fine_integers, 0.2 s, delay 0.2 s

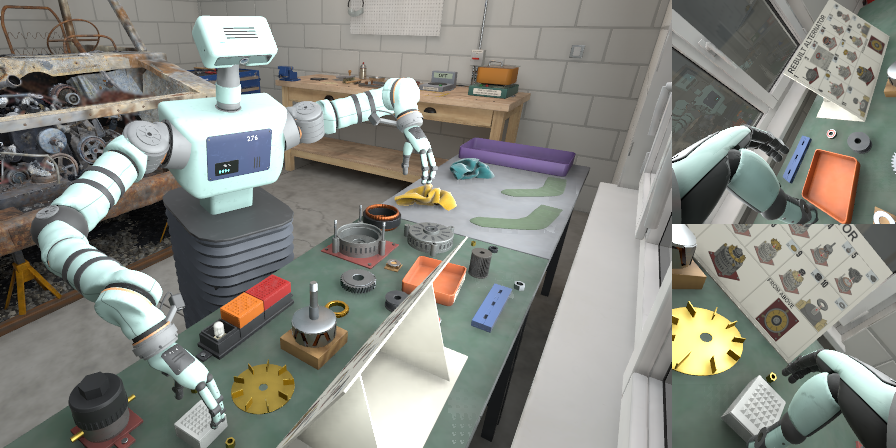R 670 -341 59, 0 0 -100, 92 38 0, 76, tips 13 -5 104, 18 83 105, 4 83 105. L 517 282 279, 0 0 -100, -100 9 0, 63, tips 13 -1 105, 20 -77 106, 6 -77 106. Base. Camera 1171 -447 606, -72 54 -43, 59 80 1
66977,-34088,5876,-17445,-26122,-56,7562,1282,-503,10420,1805,8314,10508,360,8323,10535,51700,28209,27861,21222,-23137,29,6298,1286,-144,10468,2024,-7703,10550,552,-7701,10562,0,0,0

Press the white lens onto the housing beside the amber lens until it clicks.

66907,-34098,2907,-17453,-26119,-39,5549,1288,1370,10527,1703,7127,10613,360,7684,10534,51718,28208,27834,21224,-23138,29,6283,1282,-120,10474,2027,-7683,10552,556,-7681,10561,2,0,-1
